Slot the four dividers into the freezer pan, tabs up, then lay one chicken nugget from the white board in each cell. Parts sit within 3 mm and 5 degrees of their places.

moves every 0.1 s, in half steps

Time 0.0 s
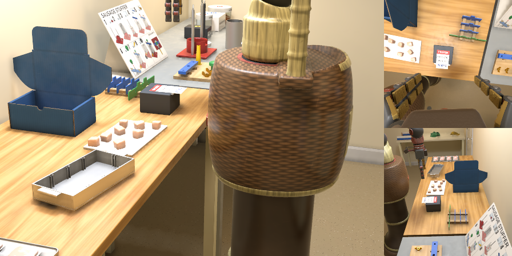C521 R488593749500600500513500599132e530456681

R502496498500500500460
R498502502500496500460
R492512512500488500460
R484524523500478500500
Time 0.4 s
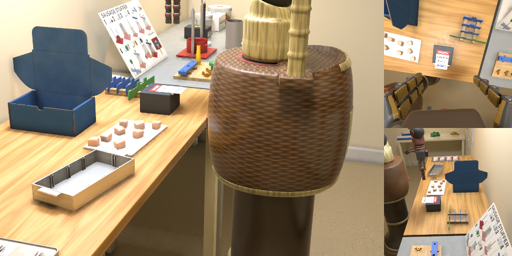C521 R486595751500600499507500600126e529457683

R476534533500470500460
R472540538500466500460
R473542540502464502460
R473540542502464502460
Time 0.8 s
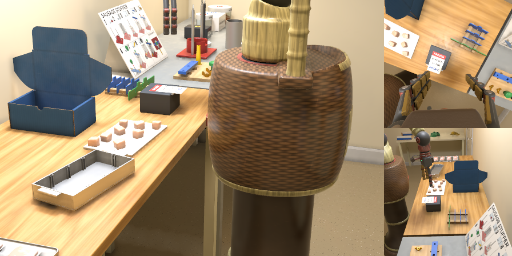C521 R480604760500600499483501598091e523464692

R473540540502464502460
R473540540502464502460
R473542540502464502460
R471542542500464502460
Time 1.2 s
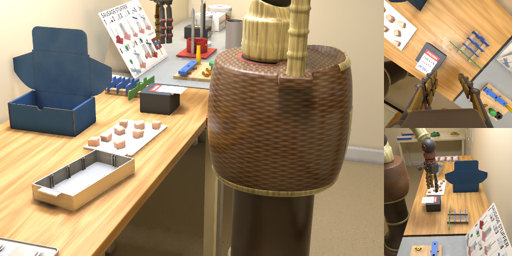C521 R474614769500600500458500591054e517473701

R471542542500462500460
R471542542502462500466
R473542540502464502500
R473540540502464502500
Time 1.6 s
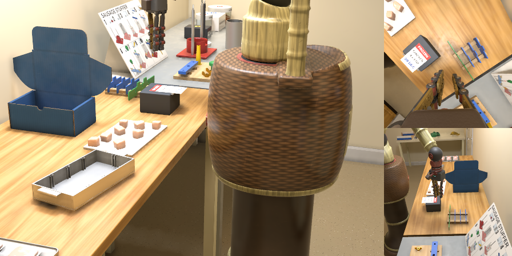C521 R468623778501600499435501576018e511483710

R473540542502464502500
R471540542502462502500
R473544542500462502500
R473544540500464502500
